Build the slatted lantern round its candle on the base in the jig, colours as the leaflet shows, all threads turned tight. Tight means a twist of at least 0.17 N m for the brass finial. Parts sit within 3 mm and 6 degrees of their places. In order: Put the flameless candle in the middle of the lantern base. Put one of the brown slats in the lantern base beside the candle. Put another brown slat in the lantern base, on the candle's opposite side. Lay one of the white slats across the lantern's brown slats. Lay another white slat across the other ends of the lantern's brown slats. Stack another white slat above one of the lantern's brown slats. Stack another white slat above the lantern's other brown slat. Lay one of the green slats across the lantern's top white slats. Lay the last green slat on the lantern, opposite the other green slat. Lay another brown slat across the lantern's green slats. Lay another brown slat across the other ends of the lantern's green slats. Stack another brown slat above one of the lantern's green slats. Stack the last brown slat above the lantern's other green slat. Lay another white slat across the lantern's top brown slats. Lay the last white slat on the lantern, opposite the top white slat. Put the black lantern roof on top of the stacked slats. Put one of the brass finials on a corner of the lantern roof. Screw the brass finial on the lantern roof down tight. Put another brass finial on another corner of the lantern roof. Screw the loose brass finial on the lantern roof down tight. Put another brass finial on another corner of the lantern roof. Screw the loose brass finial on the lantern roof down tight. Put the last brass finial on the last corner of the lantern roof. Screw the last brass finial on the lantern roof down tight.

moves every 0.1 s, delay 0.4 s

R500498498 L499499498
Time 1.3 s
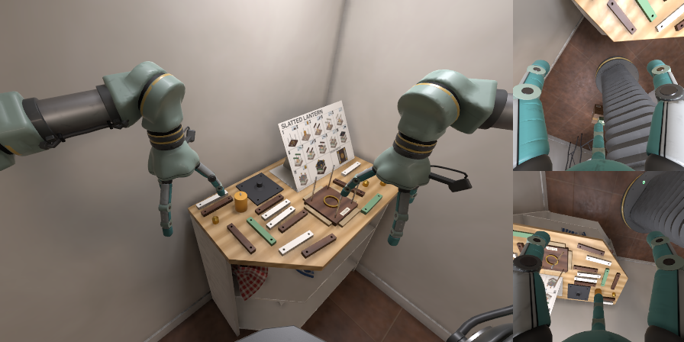C537 R567591340500600500407500464142t500418647i571541647m429541647e624530298 L458589343500600500593500536142t500582647i571459647m429459647e406533296

hold
R501499498
R502501498500501501500
R504502499
R506504499500502502500e504506496
R507505499500502502500
R507507499500502503500
R507509498499502504500e507518495
R507512498499501505500e507522495
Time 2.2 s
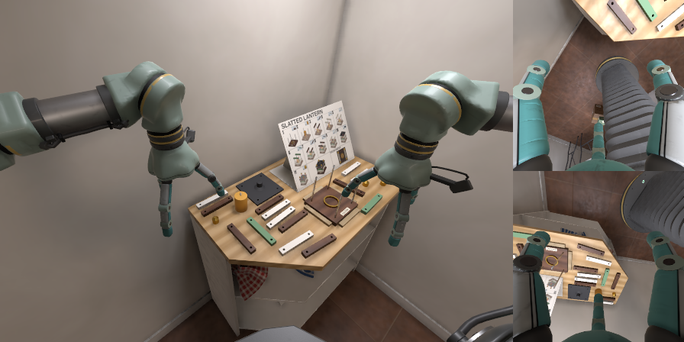C537 R568591340499600500406499465142t500418647i571541647m429541647e625532297 L458589343500600500593500536142t500582647i571459647m429459647e406533296

R505514499499501505500
R502516499499500505500
R499519500498499505500e503527501
R495520500498498506500e502530504
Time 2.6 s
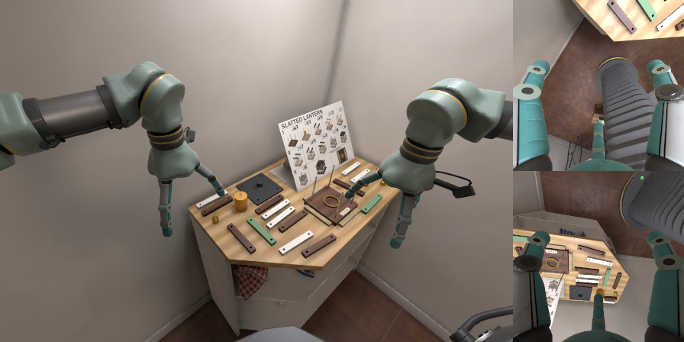C537 R570594340495600499406495467142t500418647i571541647m429541647e627537295 L458589343500600500593500536142t500582647i571459647m429459647e406533296

R491521501498496506500e498535506
R486520502498495506500e496537511
R481521503498493506500e492538515
R475520504499492505500e488535519
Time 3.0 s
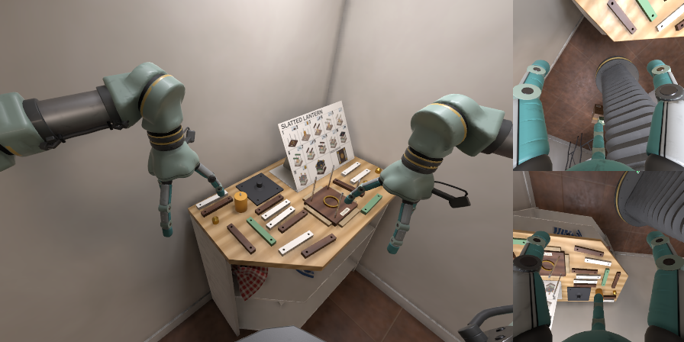C537 R571601341488599497406488468142t500418647i571541647m429541647e629547294 L458589343500600500593500536142t500582647i571459647m429459647e406533296

R471518505499490504500e484531524
R467515507500488503500e481526527
R464512508501487503500e477522530
R463509508501486502500e475517531
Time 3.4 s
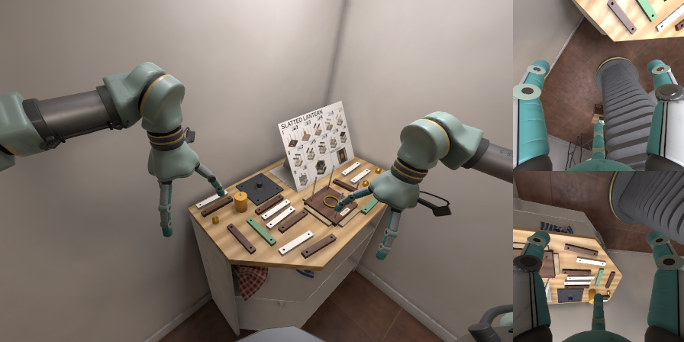C537 R566609342480598493410479463142t500418647i571541647m429541647e628559297 L458589343500600500593500536142t500582647i571459647m429459647e406533296

R463506508502486500500e473512532
R464503508503486498500e469507534
R465500508504485497500e469502533
R467497508504485497500e470496531
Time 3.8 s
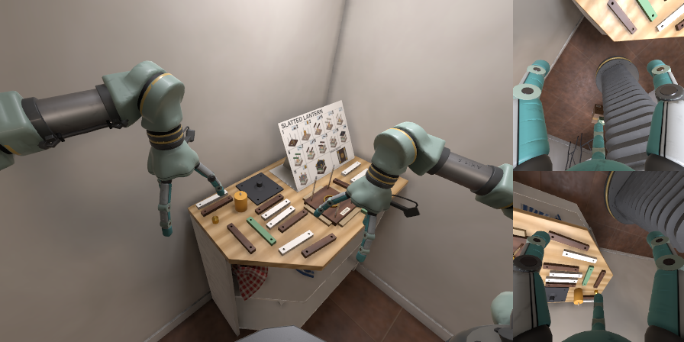C537 R554615345477597490417475450142t500418647i571541647m429541647e622568306 L458588343500600500593500536142t500582647i571459647m429459647e406533295

R470496509505486496500e472492528
R473494508505487495500e470491527
R476492508505488494500e471487525
R479491507505489494500e475486521
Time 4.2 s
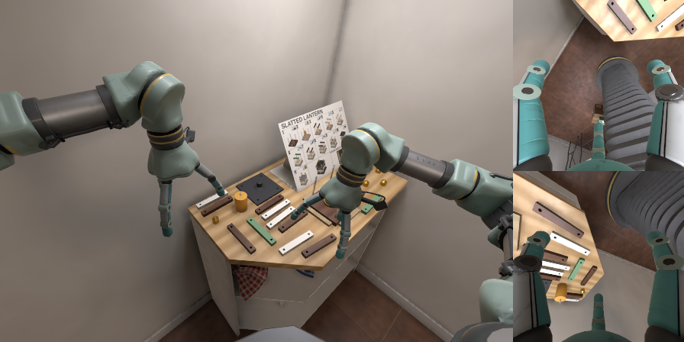C537 R543618348480597488426477437142t500418647i571541647m429541647e611571318 L458589343500600500593500536142t500582647i571459647m429459647e406533295

R483491507506491494500e477484518
R486492506505492495500e479486515
R489492506505493495500e483487512
R491493505504494496500e485488510
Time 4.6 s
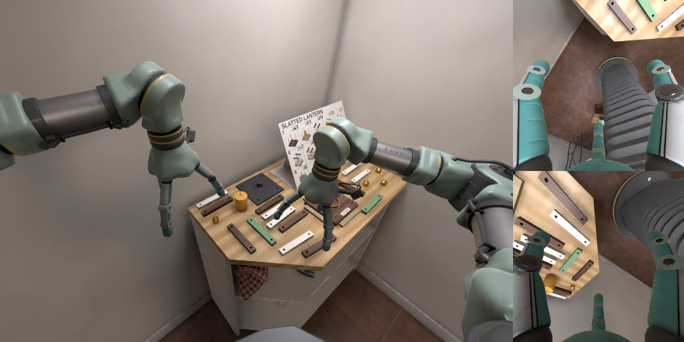C537 R532616352487599491438485423142t500418647i571541647m429541647e601568328 L458589343500600500593500536142t500582647i571459647m429459647e406533295

R493493503503496496500e488490508
R495495501502497497500e490493506
R497496500
hold
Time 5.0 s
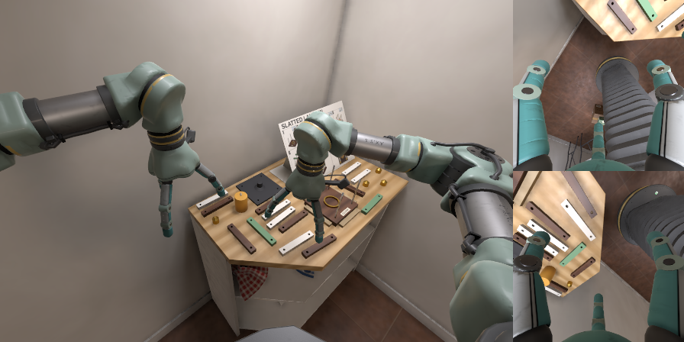C537 R526614355495600496447494415142t500418647i571541647m429541647e594562333 L458589343500600500593500536142t500582647i571459647m429459647e406533295

R500499499
hold
hold
hold
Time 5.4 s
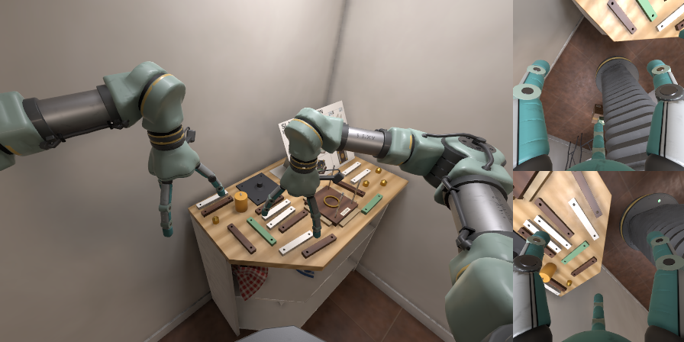C537 R524612357500600499452499413142t500418647i571541647m429541647e591559335 L458589343500600500593500536142t500582647i571459647m429459647e406532295

hold
hold
R499498497
R499497497
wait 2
R499498498
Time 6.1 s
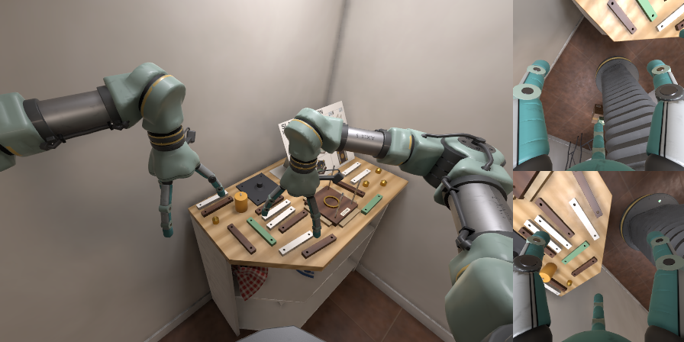C537 R524612357500600500452500412142t500418647i571541647m429541647e591559335 L458589343500600500593500536142t500582647i571459647m429459647e406533295

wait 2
B502500500
B508498500
B517497500
R499500502500500500500 B527495500
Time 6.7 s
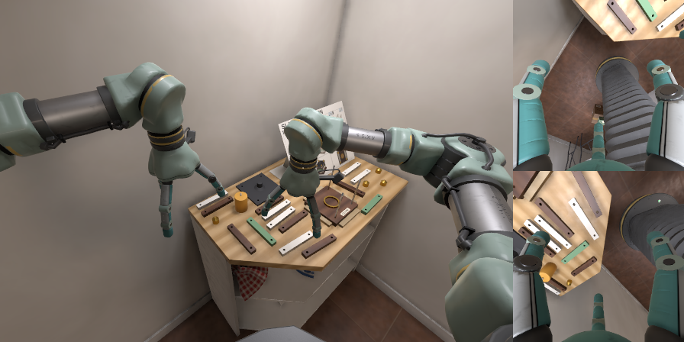C537 R524612357500600500452500412142t500418647i571541647m429541647e591559335 L458589343500600500593500536142t500582647i571459647m429459647e406533295

B535494499
B541492499
B545491499
R500498497 B547491499
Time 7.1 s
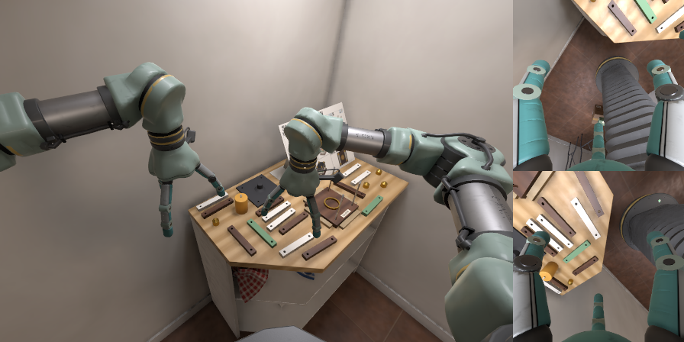C537 R524611357500600500452500412142t500418647i571541647m429541647e590559339 L458589344500600500593500536142t500582647i571459647m429459647e406533298

B547491499
B545491500
B542492500
B537493499
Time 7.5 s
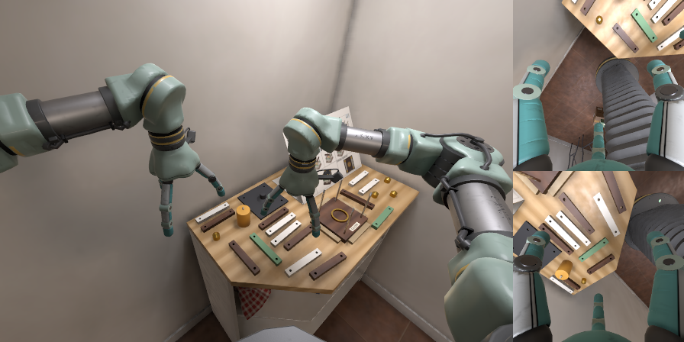C537 R524612357500600500452500412142t500418647i571541647m429541647e590559339 L458589344500600500593500536142t500582647i571459647m429459647e406533299

B531495499
B523496500
B514497500
hold
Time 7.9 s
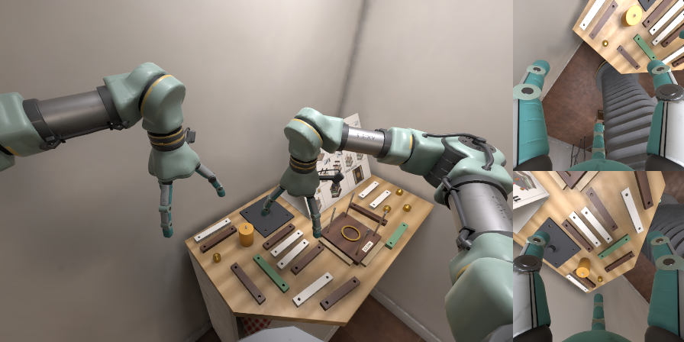C537 R524612356500600500452500412142t500418647i571541647m429541647e591559337 L458589343500600500593500536142t500582647i571459647m429459647e406533297

hold
hold
hold
hold
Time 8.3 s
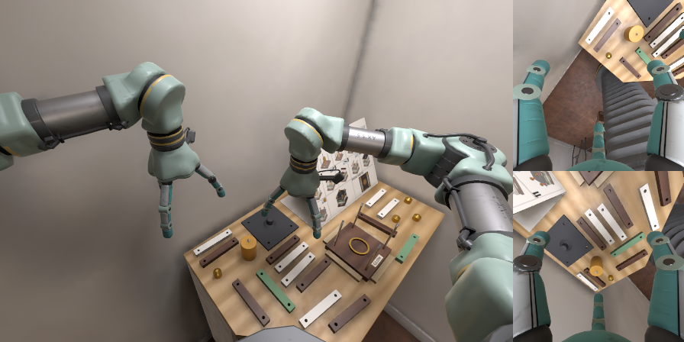C538 R524612355500600499452500412142t500418647i571541647m429541647e592559333 L458589342500600499593500536142t500582647i571459647m429459647e406533293

hold
hold
hold
hold
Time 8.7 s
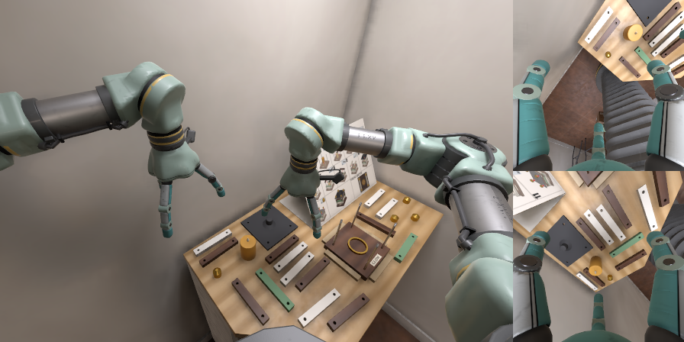C537 R524611357500600500452500412142t500418647i571541647m429541647e591559336 L458589343500600500593500536142t500582647i571459647m429459647e406533296

hold
hold
R489507499500501500500t500502500i499499500m501499500 L493498488t500498500i498501500m502501500
R478516500500503500500t500510500i492495500m508495500 L487497477t500490500i491505500m509505500
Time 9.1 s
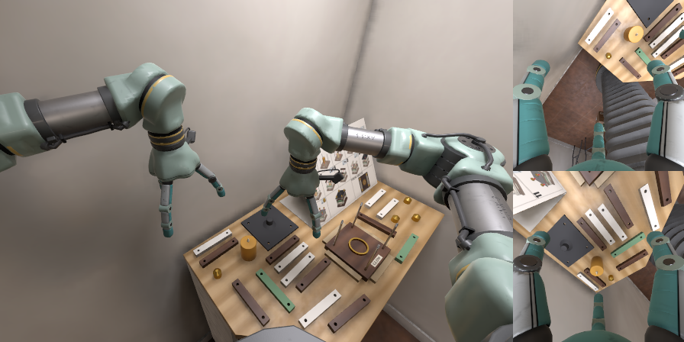C537 R524612356500600500452500412142t500418647i571541647m429541647e591559335 L458589343500600499593500536142t500582647i571459647m429459647e406533295

R465526500500505500500t500512500i490494500m510494500 L481495467t500488500i490506500m510506500
R456532500501507500500t500511500i491495500m509495500 L480494463t500489500i490506500m510506500
R451537500501507500500t500507499i491495499m509495499 L482495467t500492500i491505500m509505500
R451538501500507500500t500506500i491495500m509495500 L487496475t500494500i490506500m510506500
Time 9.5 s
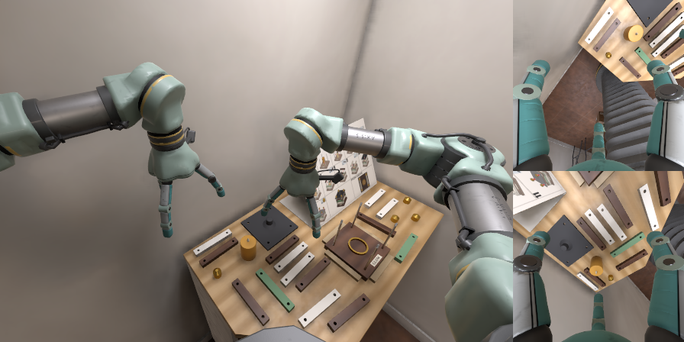C537 R524612357500600500452500413142t500418647i571541647m429541647e590559336 L458589343500600500593500536142t500582647i571459647m429459647e405533295

R457534501500506500500t500505500i491495500m509495500 L493497485t500495500i490506500m510506500
R463529501500506500500t500506500i490494500m510494500 Lt500495500i490505500m510505500
R472522500501504500500t500507500i490494500m510494500 Lt500493500i490506500m510506500
R479515500501503501500t500508500i490494500m510494500 L501499499t500492500i490506500m510506500
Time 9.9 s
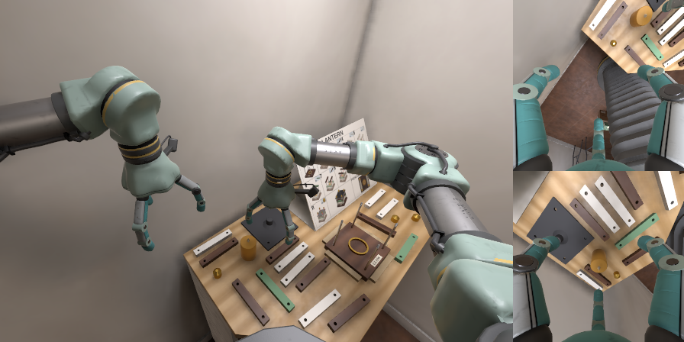C537 R511622357500600500446500416123t500431647i560535647m440535647e577568341 L452588332500600500593500536122t500569647i560466647m440466647e394532288

R489508499t500508500i490494500m510494500 Lt500492500i490506500m510506500
R495502499t500508500i490495500m510495500 Lt500492500i491505500m509505500
Rt500508500i496498500m504498500 Lt500491500i496502500m504502500
Rt500508500i496498500m504498500 Lt500491500i497502500m503502500
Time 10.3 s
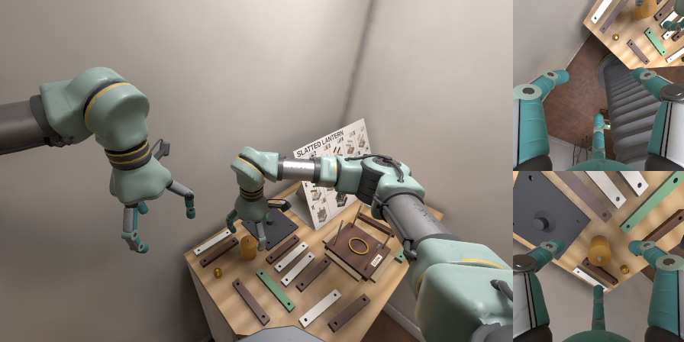C537 R495635358501600499439500421100t500438647i549528647m451528647e563576343 L449587327500600500593500536100t500562647i548472647m452472647e392532286

Rt500507500i499499500m501499500 Lt500489500
Rt500506499i489494498m511494498 Lt500495499i490506498m510506498
Rt500503500i499499500m502499500 Lt500497500i499501500m501501500
Rt500504500i495497499m505497499 Lt500498500
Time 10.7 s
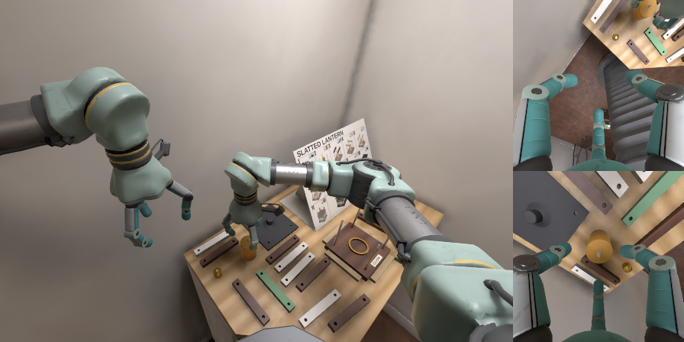C537 R491639358500600500438500422075t500449647i537521647m463521647e560578343 L450587327500600500593500536074t500551647i536479647m464479647e392532286

Ri504502500m496502500
Rm497502500 L500498498
L500498497
hold
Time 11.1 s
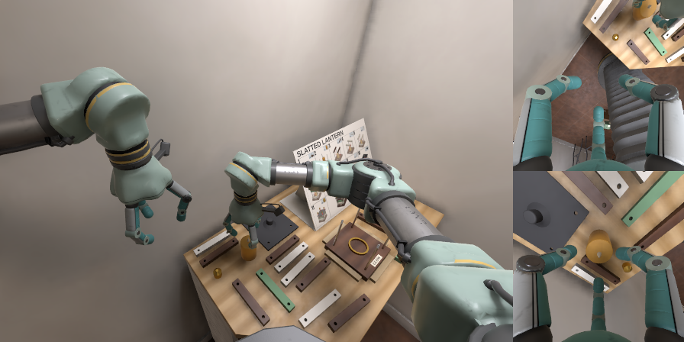C537 R491639358500600500438500422061t500457646i531518646m469518646e560578343 L449587327500600500593500536060t500542646i531482646m469482646e392532286

hold
hold
R502505498
R503512498
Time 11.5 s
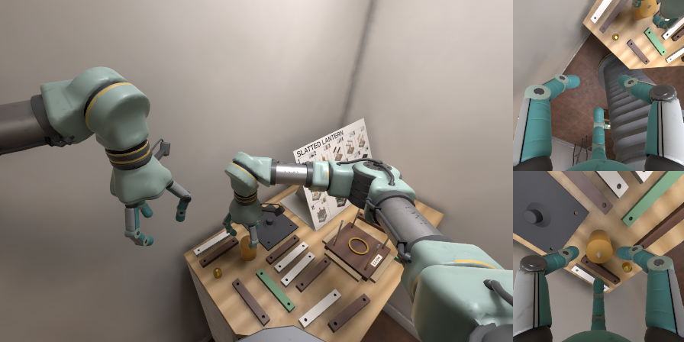C537 R491639358500600500438500422063t500460647i534520646m466520646e560578343 L450587327500600500593500536064t500540647i534481647m466480647e392532286

R503519498
R501521498
R500519499
R500516499
R500511499
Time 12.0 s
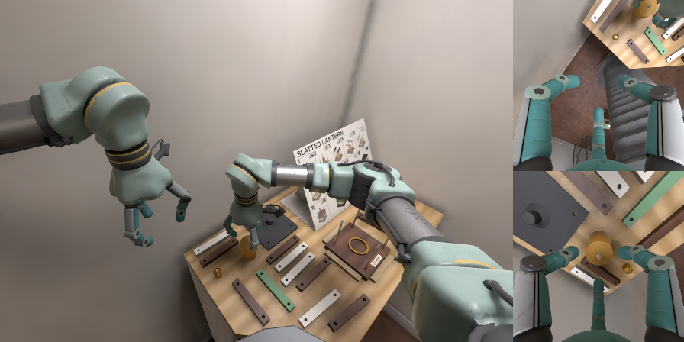C537 R492641358500600500438500422064t500460647i535520646m466520646e561579343 L450587327500600500593500536064t500540647i534480647m466480647e392532286

R500508498
hold
hold
R500499499
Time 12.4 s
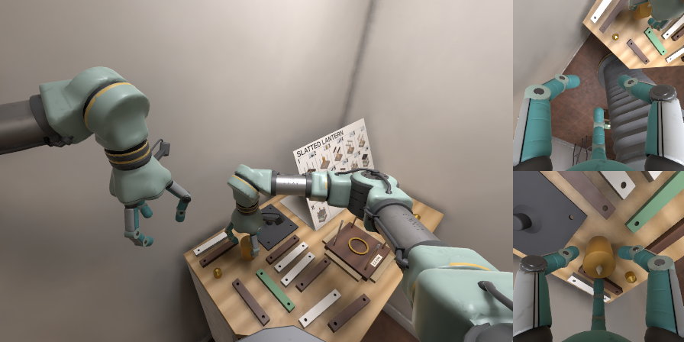C537 R492648358500600500438500422064t500460647i535520646m466520646e561583341 L449587327500600500593500536064t500540647i534480647m466480647e392532286

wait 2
Rt500508500i493496500m507496500
Rt500512500i490494500m510494500
Rt500512500m510494500
Rt500501500i499499500m501499500
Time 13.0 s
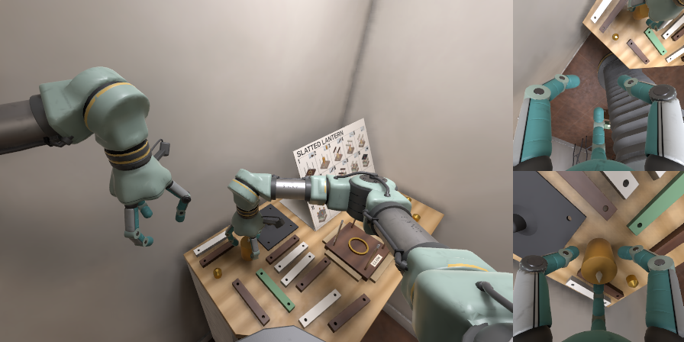C537 R492651358500600500438500422064t500460647i535520646m466520646e560585341 L449587327500600500593500536064t500540647i534480647m466480647e392532286

Rt500503498i495498498m505497498
Rt500506497i491495496m509495496
R501492499t500509497i489494496m511494496
R504479499t500507498i491495497
